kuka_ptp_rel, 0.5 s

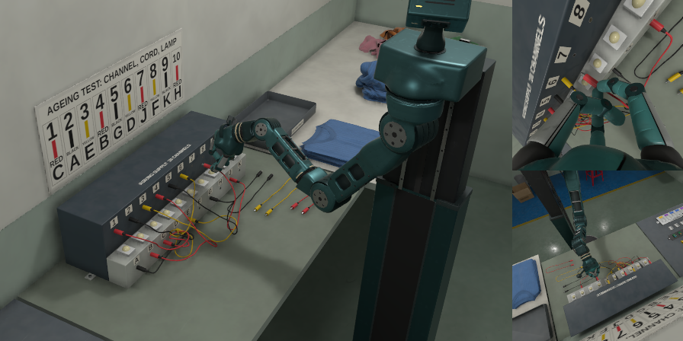R joints 101 29 89 25 -54 158, 30 -606 953, 10 -46 -88, -14 87 -47, 14, tips 0 29 104, 7 4 148, -7 4 148. Torso joints 676. Base. Camera 1359 444 2009, -70 -47 -53, -57 82 3

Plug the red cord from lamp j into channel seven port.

PTP_REL {A1 -0.98, A2 2.79, A3 -5.58, A4 -2.23, A5 3.63, A6 1.41}
GRIP(9.7)
